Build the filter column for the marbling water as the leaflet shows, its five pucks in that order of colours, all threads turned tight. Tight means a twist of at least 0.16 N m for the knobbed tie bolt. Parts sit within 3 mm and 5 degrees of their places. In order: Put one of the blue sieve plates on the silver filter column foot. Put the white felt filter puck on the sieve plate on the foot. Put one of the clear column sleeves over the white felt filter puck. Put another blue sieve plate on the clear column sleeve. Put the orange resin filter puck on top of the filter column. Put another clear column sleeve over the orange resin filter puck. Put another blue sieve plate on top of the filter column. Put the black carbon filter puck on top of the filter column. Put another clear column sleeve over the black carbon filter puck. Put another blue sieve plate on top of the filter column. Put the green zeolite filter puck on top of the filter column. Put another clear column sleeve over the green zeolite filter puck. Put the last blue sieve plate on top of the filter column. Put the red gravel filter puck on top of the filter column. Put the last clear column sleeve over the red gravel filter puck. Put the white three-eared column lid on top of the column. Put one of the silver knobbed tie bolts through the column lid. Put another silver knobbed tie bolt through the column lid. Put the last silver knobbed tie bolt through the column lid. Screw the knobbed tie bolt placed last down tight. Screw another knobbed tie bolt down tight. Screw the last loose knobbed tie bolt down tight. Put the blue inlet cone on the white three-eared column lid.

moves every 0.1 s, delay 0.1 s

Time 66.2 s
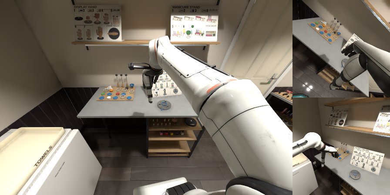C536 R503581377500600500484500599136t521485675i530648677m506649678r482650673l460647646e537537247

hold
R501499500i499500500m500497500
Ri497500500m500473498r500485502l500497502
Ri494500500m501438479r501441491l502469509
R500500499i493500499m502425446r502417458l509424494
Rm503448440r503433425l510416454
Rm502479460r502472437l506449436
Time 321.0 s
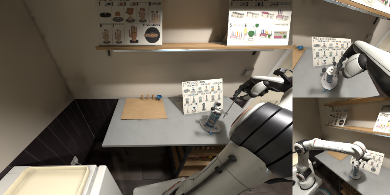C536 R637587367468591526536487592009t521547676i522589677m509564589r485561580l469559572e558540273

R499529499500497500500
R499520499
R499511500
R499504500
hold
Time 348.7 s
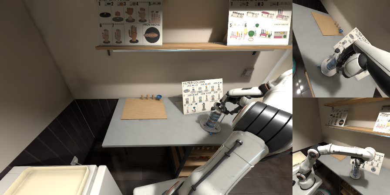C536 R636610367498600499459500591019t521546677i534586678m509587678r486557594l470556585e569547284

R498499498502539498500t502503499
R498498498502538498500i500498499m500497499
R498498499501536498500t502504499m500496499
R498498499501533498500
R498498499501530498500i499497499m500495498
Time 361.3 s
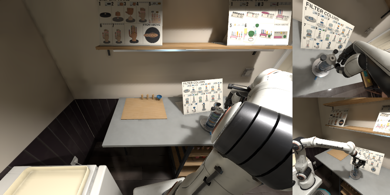C536 R636607367501600500529499596016t521548677i533585678m509585678r486557594l470556585e547537272

R501500499501468501500
R500500499500465501500
R501500499500463502500
R501500500500462502500
R501500500499462502500
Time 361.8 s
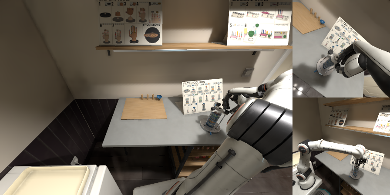C536 R636607367501600502470499595016t521548677i533585678m509585678r486557594l470556585e564543281

R500500500499461502500
R500501501499463502500
R500501501499468502500
R500500500498472501500
R499500500498482501500
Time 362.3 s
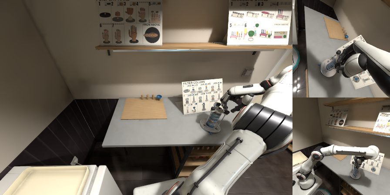C536 R637606367500600502417499555016t521548677i533585678m509585678r486557594l470556585e582558294

R499500500498493502500
R498500499499498501500
R499500499
hold
hold
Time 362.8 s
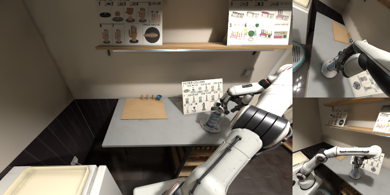C536 R637607367499600501415499552016t521548677i533585678m509585678r486557594l470556585e584561296

R499506500
R499512500500502500500
R498509499500513500500
R499502498500525500500
R499500498501532500500i500499500
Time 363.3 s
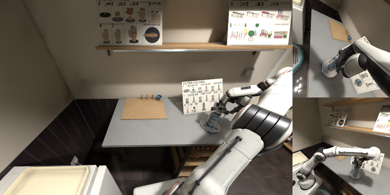C536 R637610367498600500430499572019t520546677i534586678m509586678r486557594l470556585e580556292

R499500498501536499500t501503499
R498499498501539498500
R498498498502539498500t501503499
R498498498502538498500t501504499i500498499
R498498498501537498500t502504499i500498500m501498499
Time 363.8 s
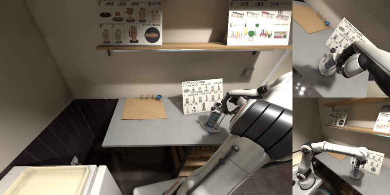C536 R636611367498600500494500600019t521547677i534586678m509587679r486557594l470556585e561542279

R498498498501536498500
R498498499501533498500i499497500m500497499
R498498499501531497500i499497499m500496498
R498498499501529497500t501504500m499495498
R498498500501527498500
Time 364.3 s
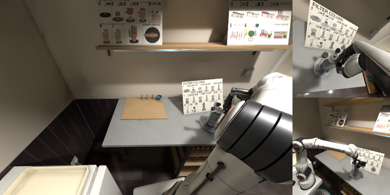C536 R636611367499600501547500588018t521547677i534586679m509587678r486557594l470556585e545537271

R498498500500525499500m499495498
R498498500500525499500i499496499m500494498
R498498500500525499500t501504499
R498498500499526499500
R498499500499528499500i499496498m500493497
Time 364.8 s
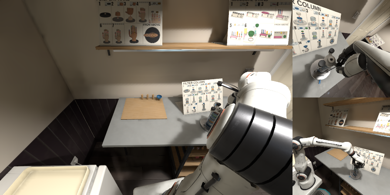C536 R636611367499600501582500557018t521547677i534586679m509587679r486557594l470556585e541537269

R498498500499530498500t501504498
R498498500499532499500i499495498
R499498501499534499500t501505499m499492497
R499498501499538499500
R499498501499539499500
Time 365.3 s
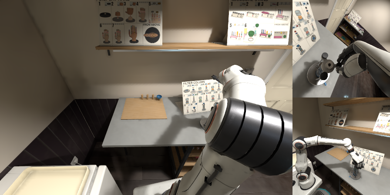C536 R636610368501600501599499489017t522547677i534586678m509586678r486557594l470556585e544538277

R499498501499539500500i499495499
R499499501499538500500t500506498m500493497
R499499501499539500500
R500500502499539501500i499496499
R500501502499536501500
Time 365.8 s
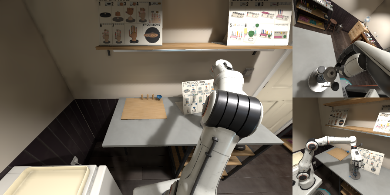C536 R636610368502600500568499426013t521549676i533583678m509584677r486557594l470556585e555546298

R500502501499533501500t501505499m500495498
R500502500499529501500i500499500m500495498
R500499501500522502500m500496498
R500493501500510502500t502504500i500500499
R499490500499497501500t502502500i500500499
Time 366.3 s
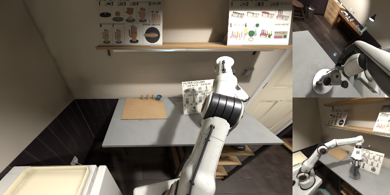C536 R636608368501600499536499407009t522553676i533582677m509583677r486557594l470556585e565558311

R498492499499484500500t500497501i500502501
R498497498500477500500t499496501i501503501m500502501
R498498498501473500500t499496501m500504502
R498498498501468500500i500501500m500504502
R498498498501464500500
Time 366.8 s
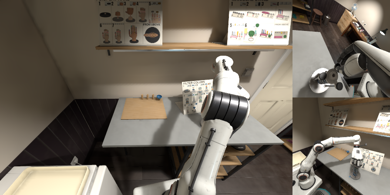C536 R636607368500600498576499436015t521548677i534585678m509584678r486557594l470556585e556548300

R498498498502463499500
R498497498502462499500
R498497498502460499500
R498498498502462499500
R499498498502462499500
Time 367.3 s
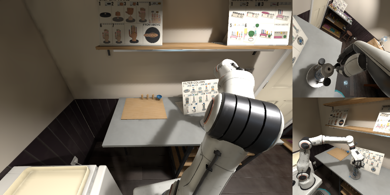C536 R636607368500600499600500502015t521548677i533585678m509585678r486557594l470556585e545538279

R499498498502463499500
R500498497502466499500
R500498497502469500500
R500498498501471500500
R501498498501473500500
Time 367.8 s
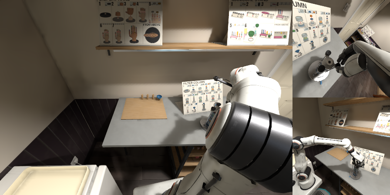C536 R635607367501600499581500559015t521548677i533585678m509585678r486557594l470556585e541536269

R501499498502474500500
R501498498502474500500
R501499499501474500500
R501499499501474501500
R501500499501472501500
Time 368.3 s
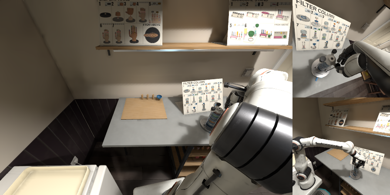C536 R636607367501600500542500591015t521548677i533585678m509585678r486557594l470556585e544537270

R501499499501470501500
R501499499501469501500
R501499499500466501500
R501500499500463501500
R501500500500462502500
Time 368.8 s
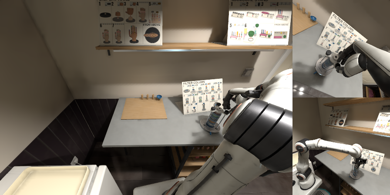C536 R636607367502600501486499599015t521548677i533585678m509585678r486557594l470556585e559541278

R501500500500462502500
R501500500499462502500
R500500500499463502500
R500500501499465502500
R500499501498470502500
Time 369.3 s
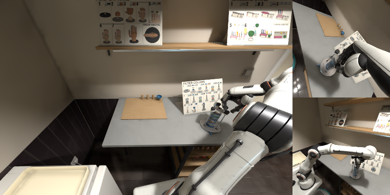C536 R637607367501600502426499567015t521548677i533585678m509585678r486557594l470556585e579555291

R499500500498481501500
R498500500498492501500
R498499499499498501500
R499500499499499501500
hold
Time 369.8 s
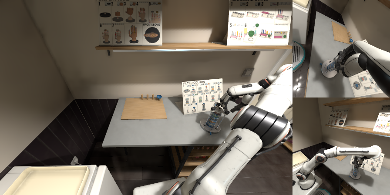C536 R637607367499600501415499552015t521548677i533585678m509585678r486557594l470556585e584561296

hold
R499506499
R499511500500502500500
R498509499500513500500
R500507498500525500500m500503502
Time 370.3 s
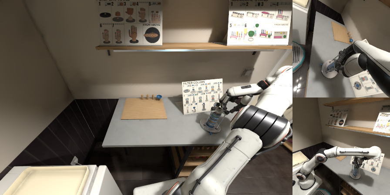C536 R636609368499600501422499562014t521548677i533585678m509582675r486557594l470556585e583559295

R501506497500533499500m500504503
R500506497500537499500m500505504
R500506497500539499500t500500499m500505504
R500506497500539499500m500506505
R499506497500538498500m501506505
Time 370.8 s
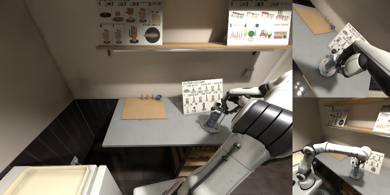C536 R636609368498600501473499596015t521548676i533585678m509583676r486557594l470556585e565544281

R498506497500538498500m501507505
R498507498500536499500
R499507498500533499500
R499508499500530499500m500506504
R499507499499528499500
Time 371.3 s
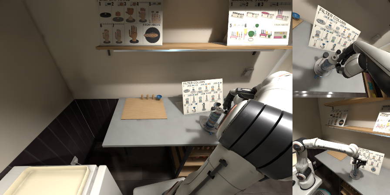C536 R636608368500600502537498593016t521548676i533585678m509584677r486557594l470556585e547537272

R499507499499527499500
R499507499499526499500m500507504
R498507499499526500500t500500501m500507505
R498508500499526500500
R499508500498526501500m500507504
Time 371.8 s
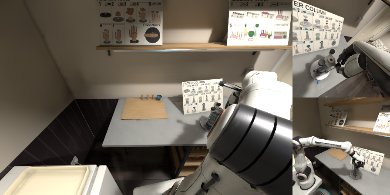C536 R636608368501600502580497561016t521548677i533585678m509585678r486557594l470556585e540536268

R499508500498527501500
R499508500499530501500
R499508500499532501500
R499508500498536501500
R500508500498537501500
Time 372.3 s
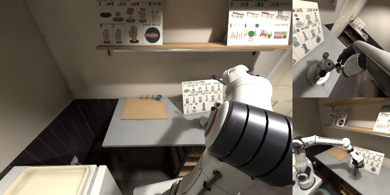C536 R636608368502600502599498511016t521548677i533585678m509585678r486557594l470556585e542537274

R500508500498538501500
R500508500498539502500
R500508500499540502500m500507503
R500508500499539502500
R500508500499539502500
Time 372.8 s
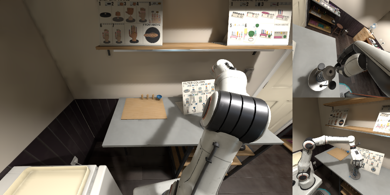C536 R636608368503600501582498443016t521548677i533585678m509585678r486557594l470556585e552544293

R500507500499538502500
R500507500499534502500
R500507499499529502500
R500504499500521502500
R501494500500510502500m500498499
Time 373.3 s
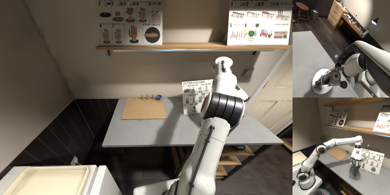C536 R636610368502600499538498407019t521548677i533585678m509592681r486557594l470556585e564557310

R499489499500497502500m500494497
R499493498500484501500
R498497498500477500500
R498498498500473500500
R498499498501468499500
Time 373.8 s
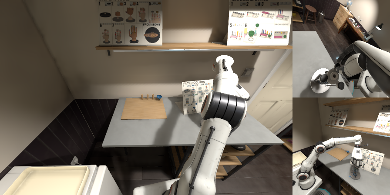C536 R636607368500600498567499425016t521548677i533585678m509586678r486557594l470556585e559551303

R498498498501465499500
R497497499501462499500
R497498499502461500500
R498499498502461500500
R499498497502461499500
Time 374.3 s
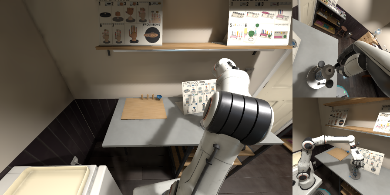C536 R636607368500600498599500488016t521548677i533585678m509586678r486557594l470556585e547540283

R498498498502462499500
R498498498502463499500
R499498498502466499500
R500498498502470500500
R500499498502471500500
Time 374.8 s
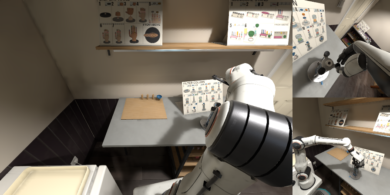C536 R635607368501600499589500545016t521548677i533585678m509586678r486557594l470556585e541537270

R501499498502472500500
R501499498502473500500
R501499499502474500500
R501499499502474500500
R501499499501473501500
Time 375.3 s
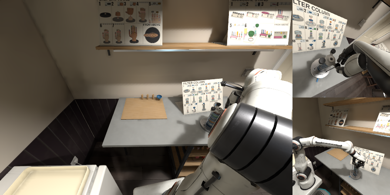C536 R636607367501600500555499583016t521548677i533585678m509586678r486557594l470556585e543537269

R500499499501472501500
R501499500501470501500
R501499500501468501500
R501500499500466501500
R501500499500464501500
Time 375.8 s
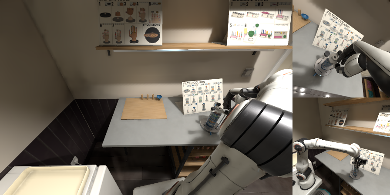C536 R636607367502600501494499600016t521548677i533585678m509586678r486557594l470556585e555540276

R500500500500462502500
R501500500500461502500
R501500501499462502500
R500500501499463502500
R499500501499466502500
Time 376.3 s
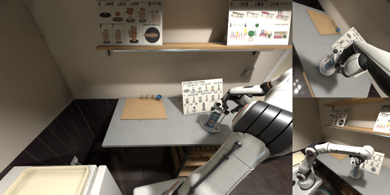C536 R637607367501600502430499571016t521548677i533585678m509586678r486557594l470556585e575551288

R499500500498470502500
R499500500498480501500
R499501501498492501500
hold
hold
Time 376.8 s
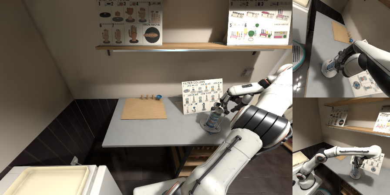C536 R637607368500600501415499552016t521548677i533585678m509586678r486557594l470556585e584561296

R499499499500500501500
hold
hold
R499506499
R499512498500502500500
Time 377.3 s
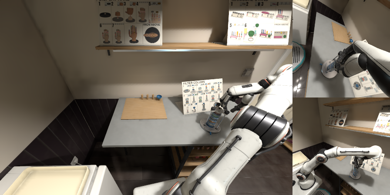C536 R637609367499600500415499552016t521548677i533585678m509586678r486557594l470556585e585561296

R499509498500513500500
R499502498500525499500
R499500498501532499500t501502499m500498499
R499499498501536499500
R498498498501538499500i500498500
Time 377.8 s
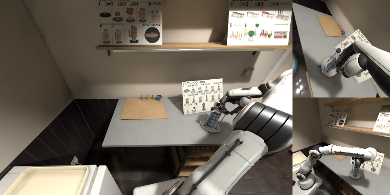C536 R636611367498600499452500588019t521546677i534586678m509587678r486557594l470556585e573549287

R498498498502539498500t501503499m500497499
R498498498502539498500
R498498498501538498500m500496499
R498498498501537498500t502504499
R498498498501534497500
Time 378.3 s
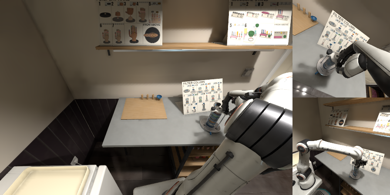C536 R636611367498600500521500598019t521547676i534586679m509587679r486557594l470556585e553539275

R498498499501531497500i499497499m499495498
R498498499501528498500
R498498499500526498500m500494498
R498498499500526498500m500494498
R498498500500525499500t500504500i499496499
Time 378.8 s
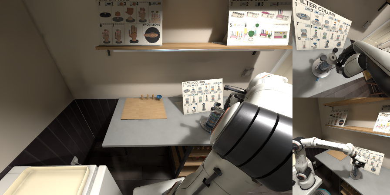C536 R636611367500600501563499578018t522547676i534586679m509587679r486557594l470556585e542537269

R498498500500525499500
R498498500499526499500i499495498m500494497
R498499500499528499500m500493497
R498498500500530499500t500504499
R498498500500531499500
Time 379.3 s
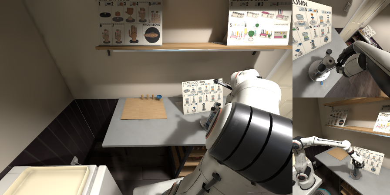C536 R636611367500600501593499536018t522547677i534586678m509587678r486557594l470556585e541537270

R498498500499534499500
R499498501498538499500
R499498501499539500500t500505498i500494498m499492496
R499499501499539500500
R499499501499538500500i499495499
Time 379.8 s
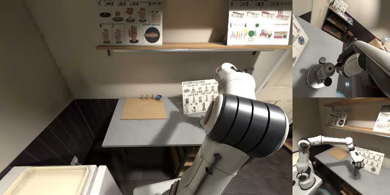C536 R636611368501600501595499468016t521547677i534584677m508584677r486557594l470556585e548540285

R499500501498539501500m500495498
R500500501499539501500t501506498
R500501502499537501500i499497499m500496499
R500501501499533501500i499498500
R500502501499530501500t502504499m501496499
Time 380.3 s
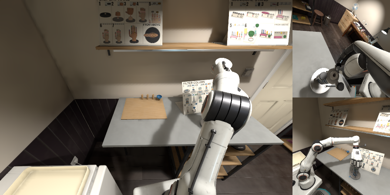C536 R636610368502600500553499415012t521550675i533582677m508584677r486557594l470556585e560552305

R500498500499521501500t501503500i500501500m501496499
R499492500500509501500t501502501m500497499
R499491500500495501500t501500501i500502500
R499493499500483501500t500497501i501502501
R498497499500477500500t500496501m500502501
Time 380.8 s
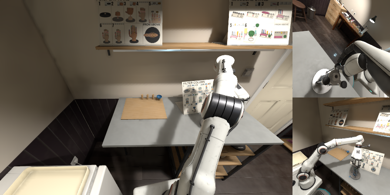C536 R636607368500600499546499411010t522551676i533584678m509581677r486557594l470556585e562555308

R498498498500472500500m500504501
R498498498501468500500
R498497498501464500500
R497497498501461499500
R497498498502459499500
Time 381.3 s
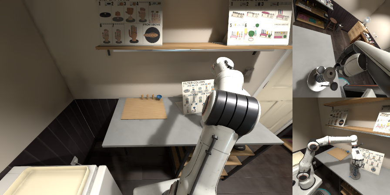C536 R636608368500600498593499463015t522548677i534585678m509585678r486557594l470556585e551543290

R498498498502459499500
R499497498502460499500
R499498498502459500500
R499498497502461500500
R500498497502465499500
